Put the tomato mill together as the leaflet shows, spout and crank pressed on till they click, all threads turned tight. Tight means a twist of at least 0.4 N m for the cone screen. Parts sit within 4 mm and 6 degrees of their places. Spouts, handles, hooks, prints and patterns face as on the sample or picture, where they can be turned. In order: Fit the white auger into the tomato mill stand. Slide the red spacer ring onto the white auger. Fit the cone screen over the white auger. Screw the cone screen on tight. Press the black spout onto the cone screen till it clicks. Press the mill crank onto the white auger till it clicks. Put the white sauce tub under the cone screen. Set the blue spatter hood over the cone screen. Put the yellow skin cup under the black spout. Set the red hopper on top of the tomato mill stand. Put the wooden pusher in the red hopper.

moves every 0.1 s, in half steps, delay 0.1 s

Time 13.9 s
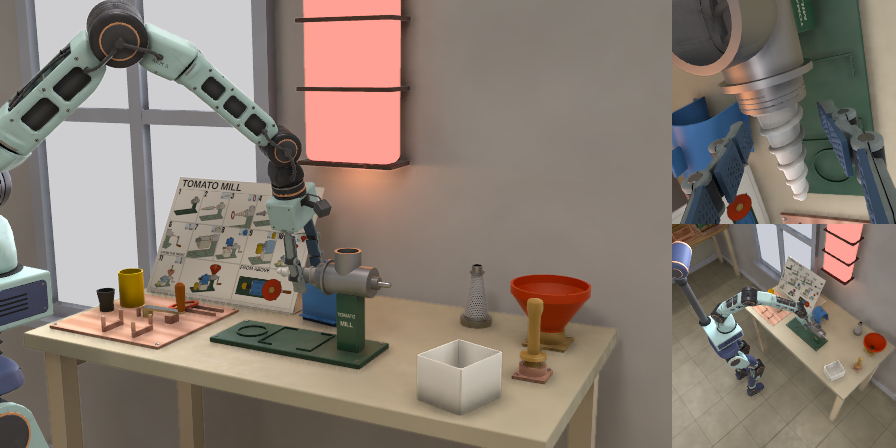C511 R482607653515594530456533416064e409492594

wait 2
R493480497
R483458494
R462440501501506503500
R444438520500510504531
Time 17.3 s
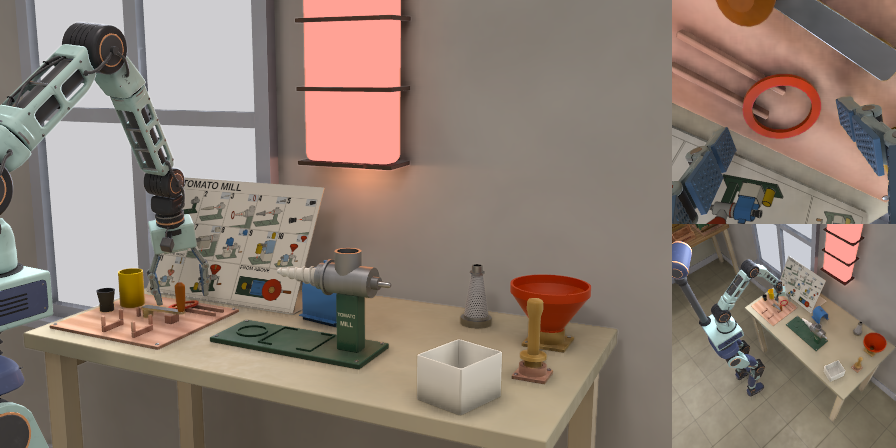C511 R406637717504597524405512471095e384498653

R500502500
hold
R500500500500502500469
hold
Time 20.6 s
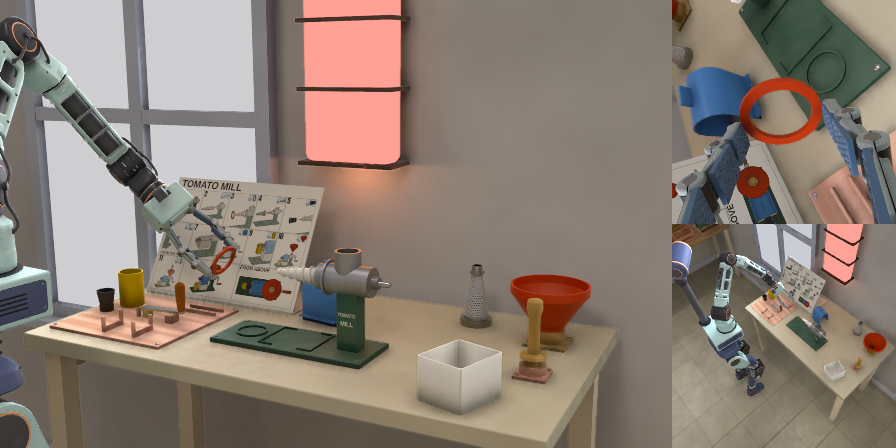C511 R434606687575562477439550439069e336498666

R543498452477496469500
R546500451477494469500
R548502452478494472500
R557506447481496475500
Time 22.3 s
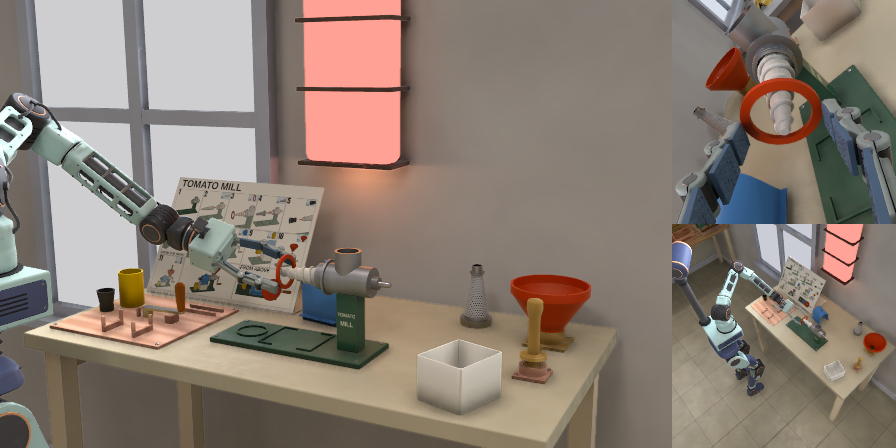C511 R468608662591529470459550424069e335534682

R555498473504510506500
R541496480504508506500
R520498490503504504500
R505500498
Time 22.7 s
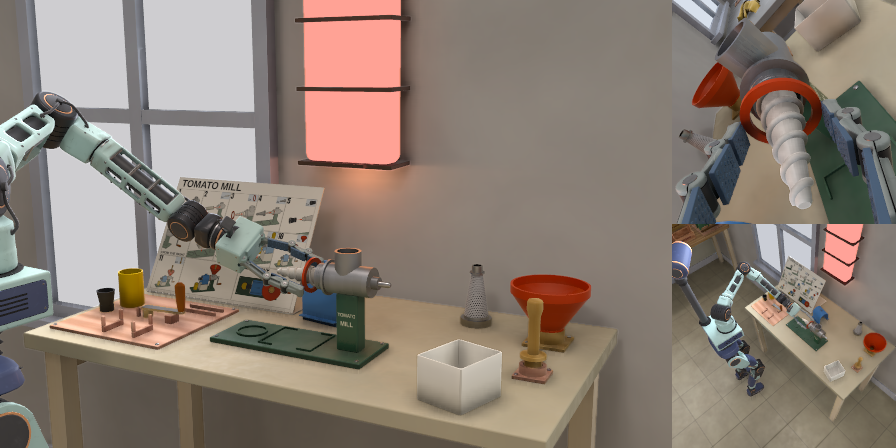C511 R481608656588533465452550428069e350532682

hold
hold
R505500498
R509500495498502499500
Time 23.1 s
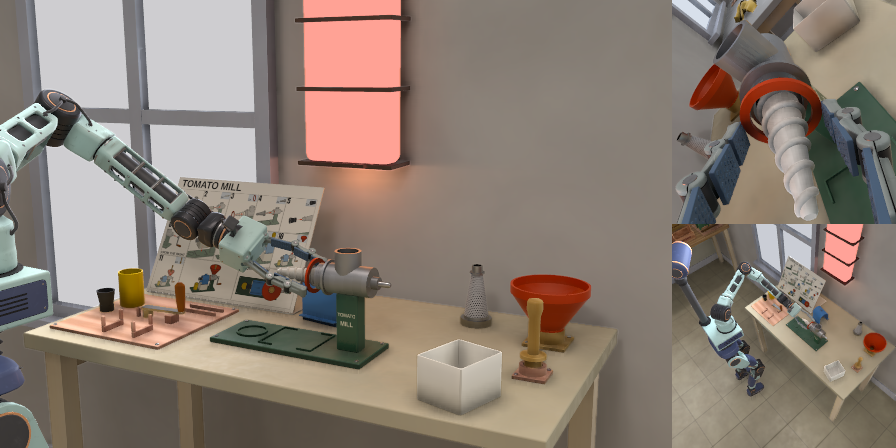C511 R482608656587533465452551428069e351531682

R510500494
R509500495
R506502496499494497500
R504502495498492495500
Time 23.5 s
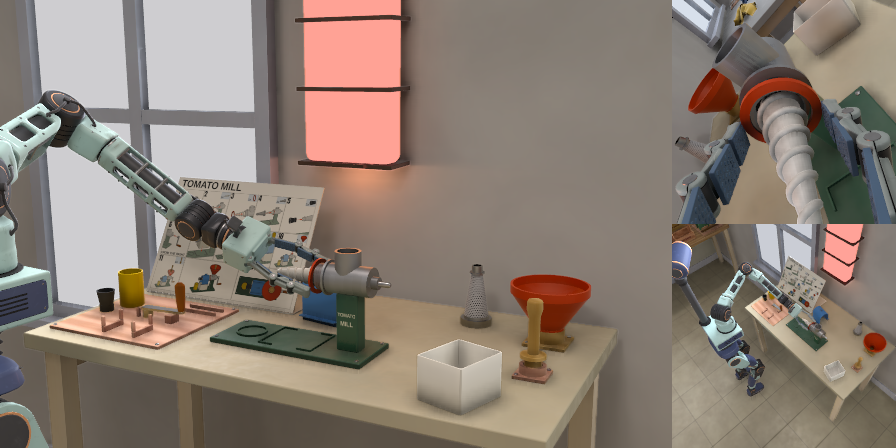C511 R484608655587532464452550428069e352534682

R503502495498490495500
R503502495497490496500
R502500496
hold
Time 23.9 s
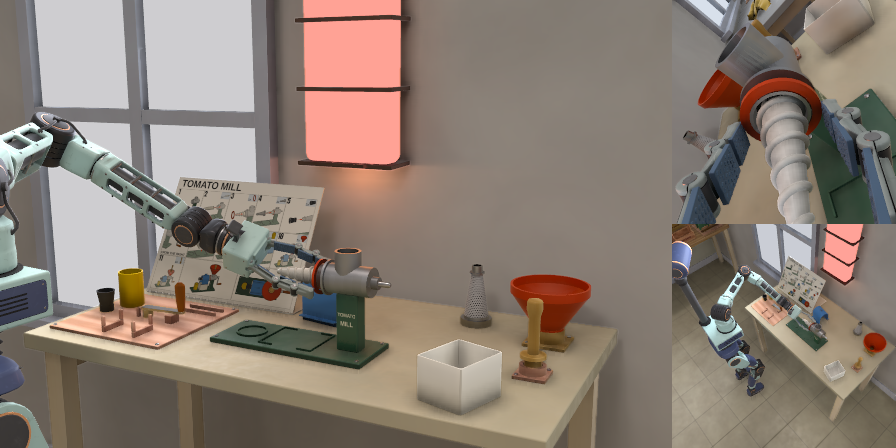C511 R485608654591528470460550424069e344547685

hold
R506500496
R512500493502500501500
R515500492
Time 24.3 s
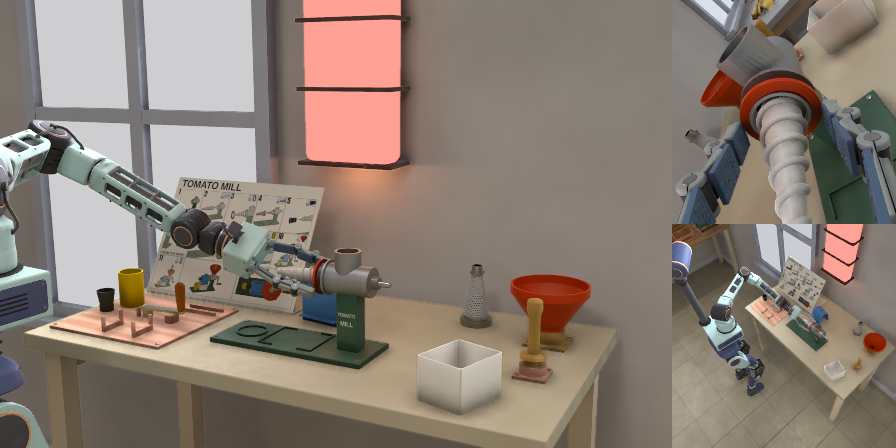C511 R486608653591528470460551424069e345548685

R515500492
hold
R504500497500500500519
hold
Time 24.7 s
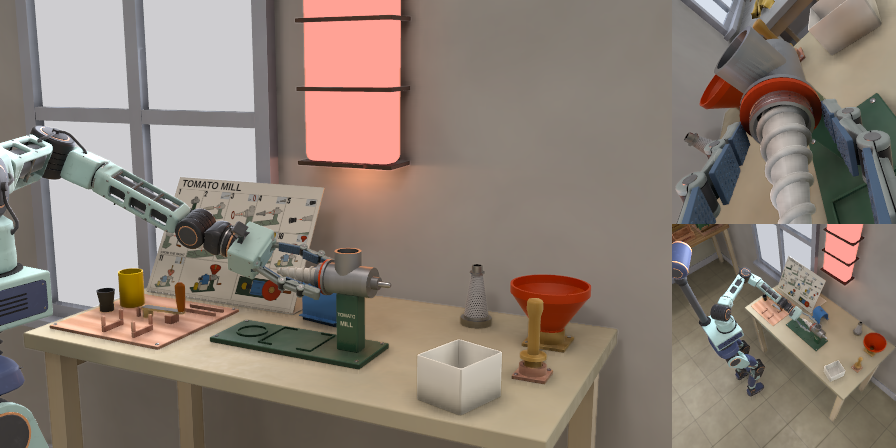C511 R488608652591529471460551424069e346549685

hold
hold
hold
hold
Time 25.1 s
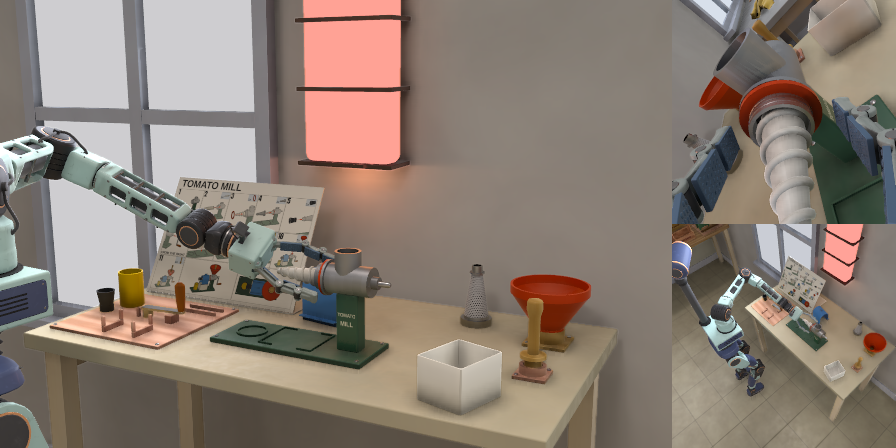C511 R488608652591529471459551424089e346550685

R480498510
R456496521
R433484532
R416474537
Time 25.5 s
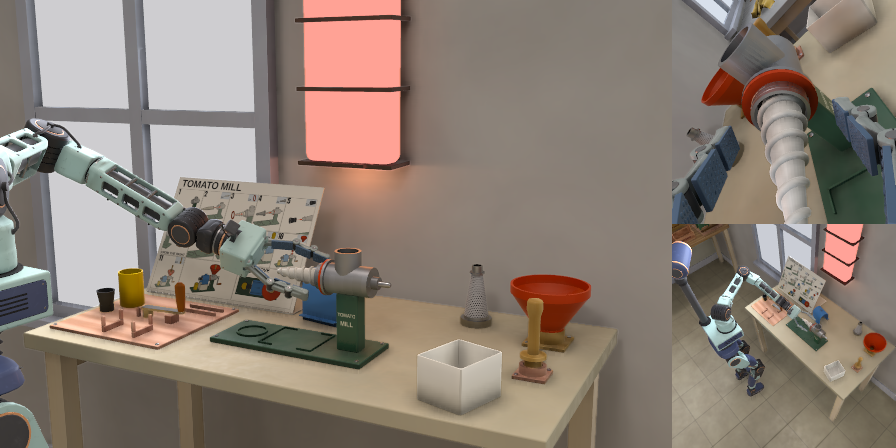C511 R480607656591529471460551424089e340542684

R406466543501500503500
R411466546501500507500
R433474556504500520500
R457484566508498530500
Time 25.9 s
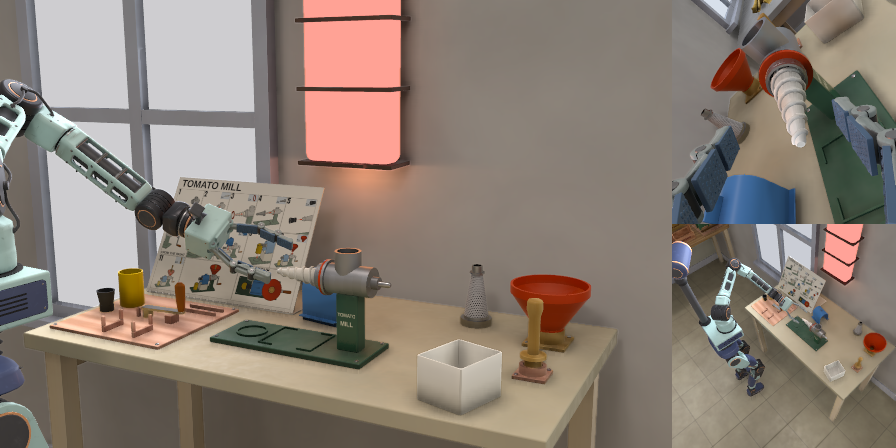C511 R461600666589536472457549425089e333518677

R481488566509498536500
R495494566510498538500
R500494564510498538500
R501494563511498537500
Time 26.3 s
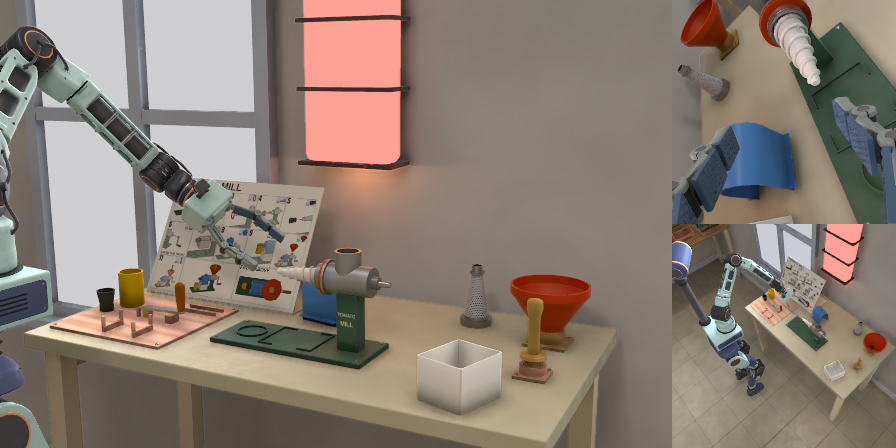C511 R458599680576560476445540427089e350496664

R501494563511496537500
R501496563511496537500
R500496560511496537500
R499496562510496538500
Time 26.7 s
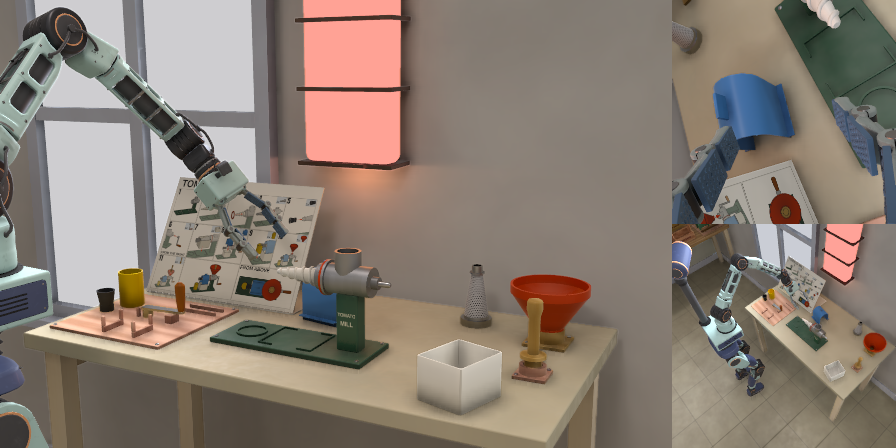C511 R458598694557581483437529428089e368491655

R497496561511496537500
R499498557510498534500
R500498547508498529500
R500500531506498520500
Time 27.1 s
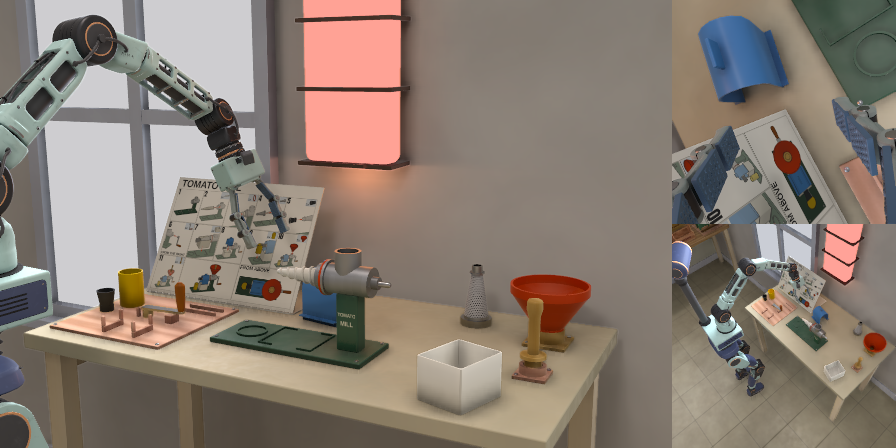C511 R457597705537592489432518429089e379494652

R499500515504498511500
hold
hold
hold
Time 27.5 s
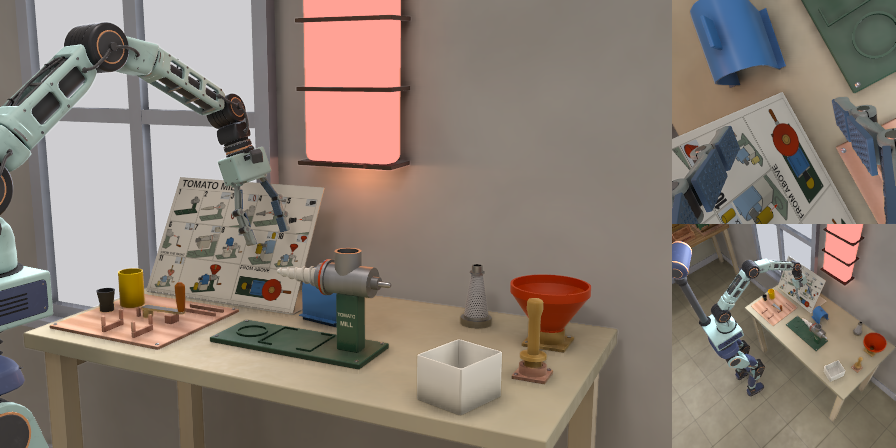C511 R457597708530595491432515428089e384497652

hold
B500499500
B501496500
B503492500
B504489500
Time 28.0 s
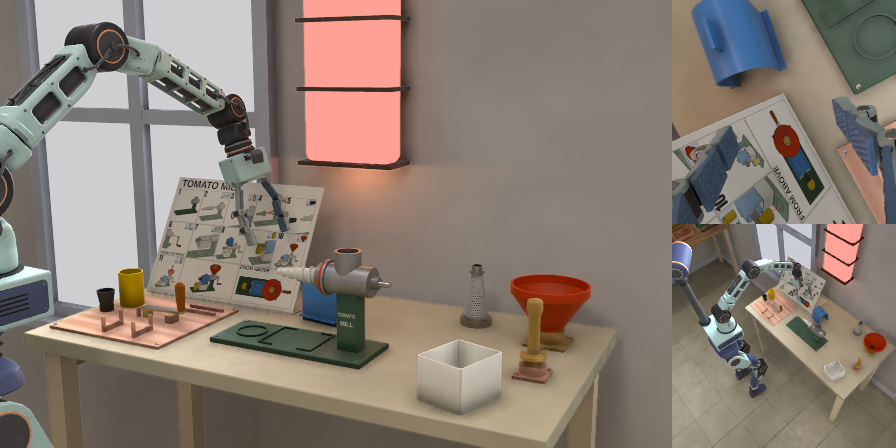C511 R458597707530595491432515428089e386497651

B504487500
B504485500
B506482500
B507478500
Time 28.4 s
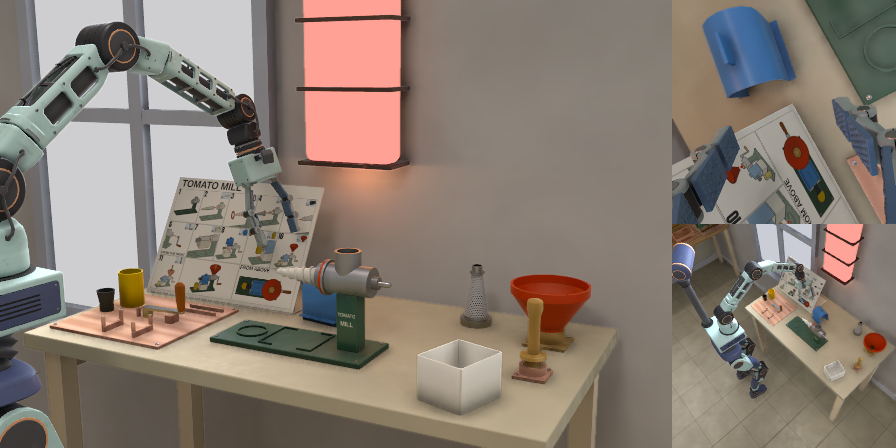C511 R465597706530595491432515428089e393497649

R502502501 B507476500
B508474501
B509472501
B510470500
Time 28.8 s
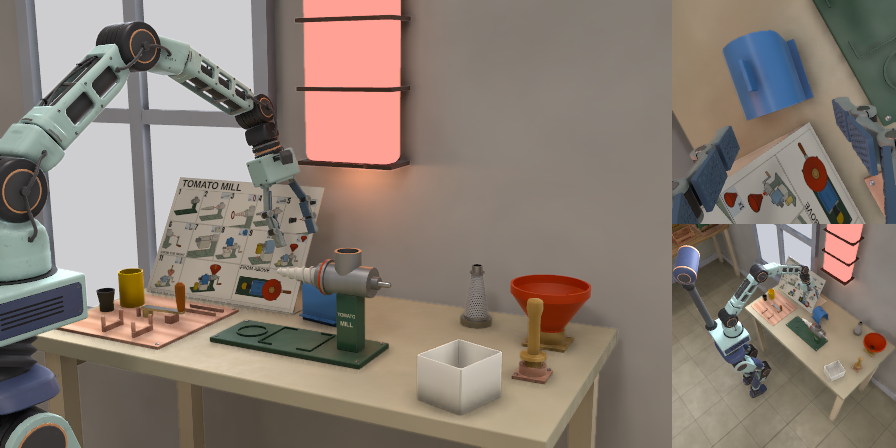C511 R476597703530595491432515428089e404497646

B510468500
B510466500
B511465500
B512463500
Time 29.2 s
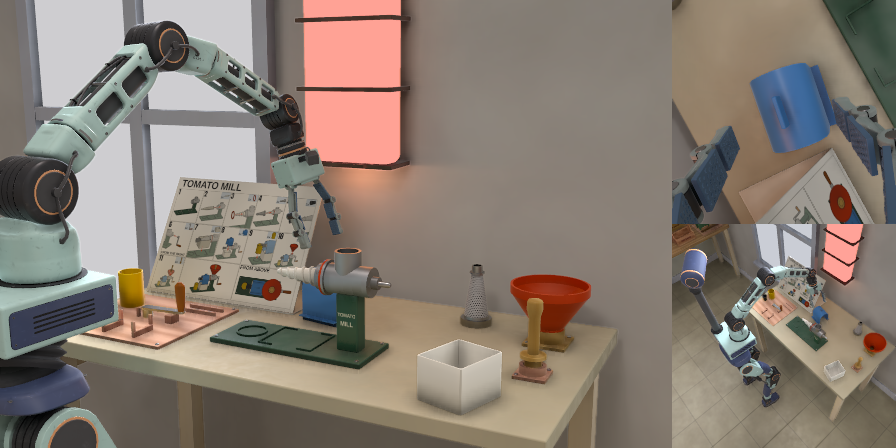C511 R491597698530595491432515428089e419497642

B512463501
B512462501
B512461500
B512460500
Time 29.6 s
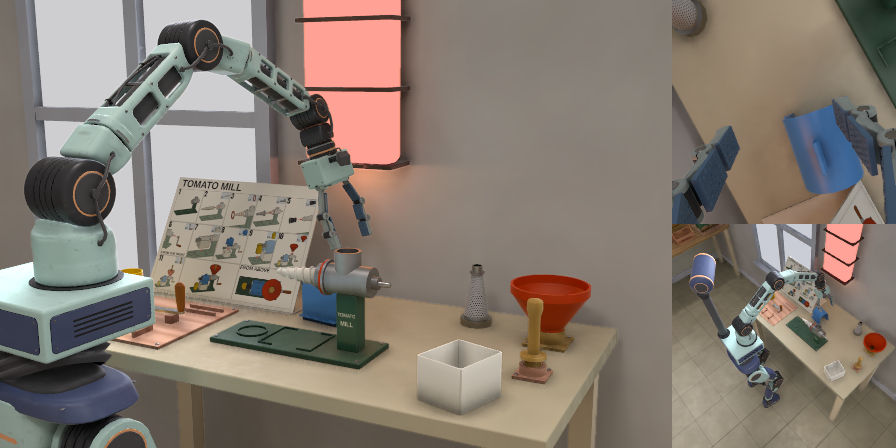C511 R505597695530595491432515428089e431497638

B512461500
B512461500
B512461500
B512461501
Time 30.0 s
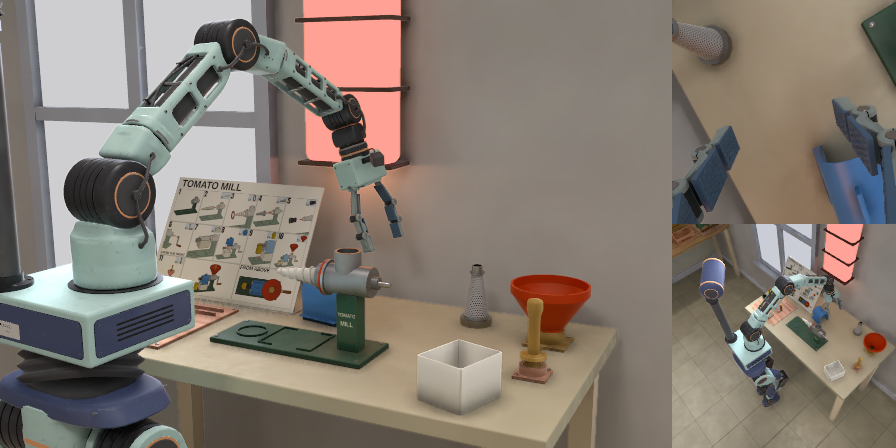C511 R525597689530595491432515428089e453497632

B512462501
B512463500
B511464500
B511465500
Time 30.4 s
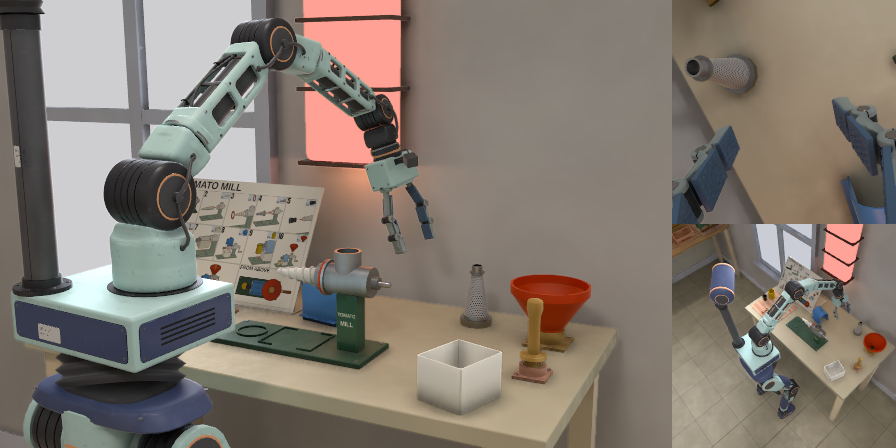C511 R540597685530595491432515428089e465497629

B510468500
B510470500
B509471501
B508473501
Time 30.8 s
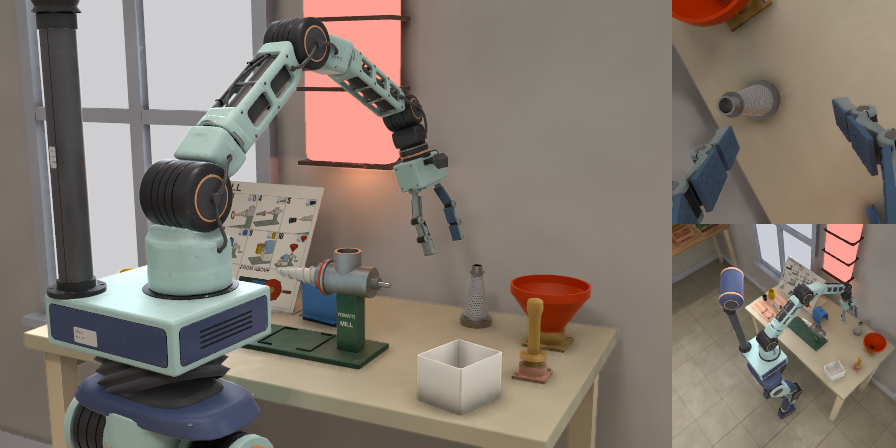C511 R555597681530595491432515428089e483497624

B508475500
B507478500
B506480500
B505483500
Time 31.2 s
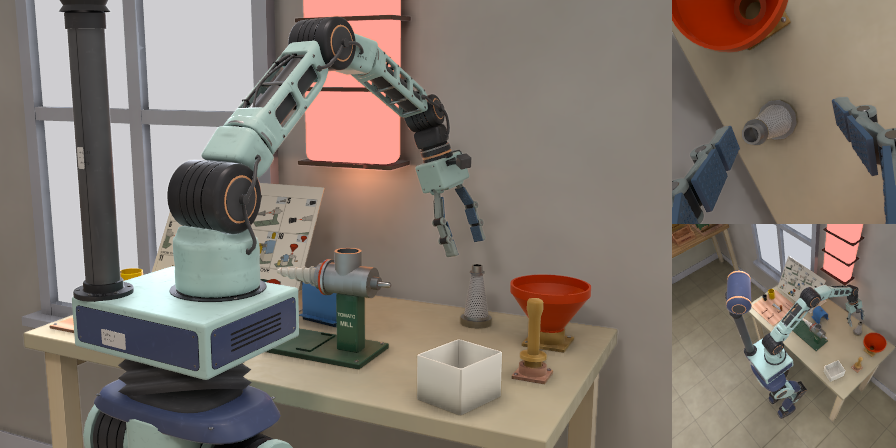C511 R565597678530595491432515428089e493497621

B505485500
B504488500
B503491500
B502494500
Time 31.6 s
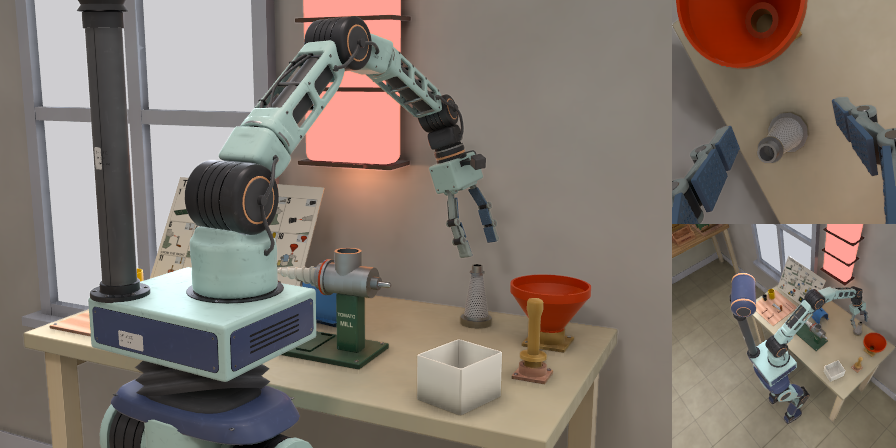C511 R571597676530595491432515428089e499497619

hold
hold
hold
hold
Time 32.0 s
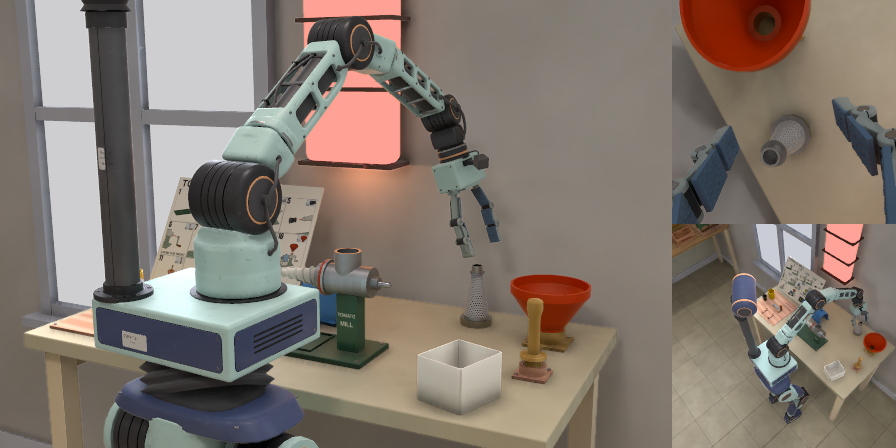C511 R571597676530595491432515428089e499497619

hold
R500500509502500505500
R501498521503500512471
R504500533506500520500
R504500542507498528500
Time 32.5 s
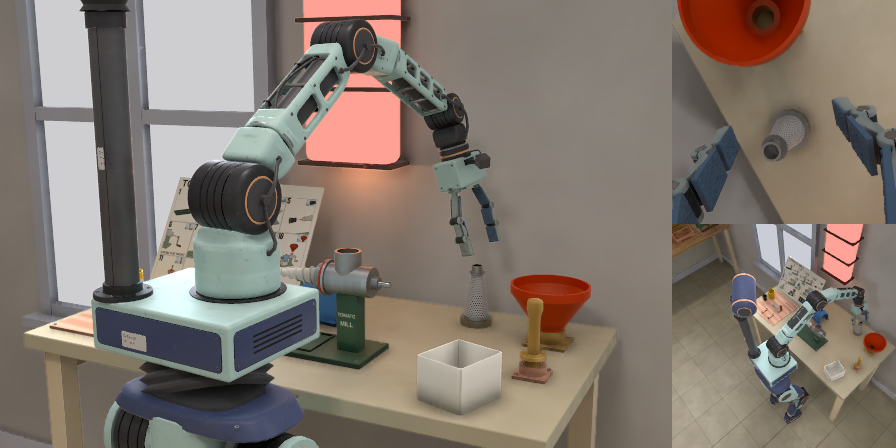C511 R571597678526596492432513428086e502499620

R504508546508498530500
R503520544508498529500
R501530530506498520500
R501532516504500511500
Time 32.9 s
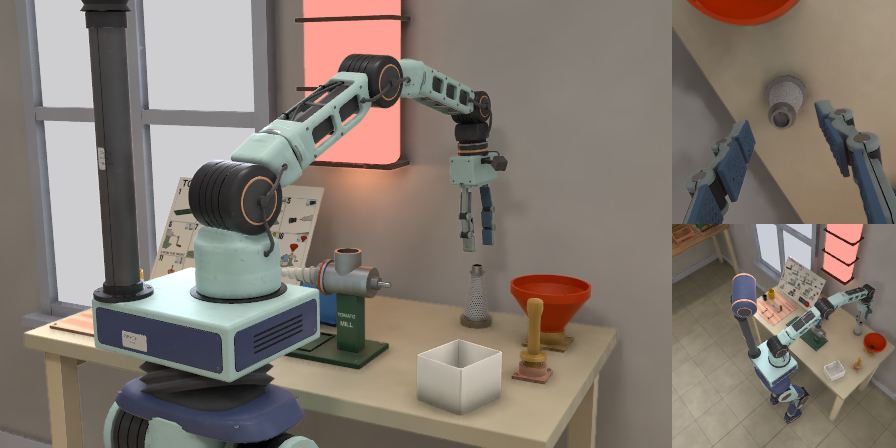C511 R572599688505600498431502427060e513515623

R501522507
R501508503502500501500
R500500500
hold
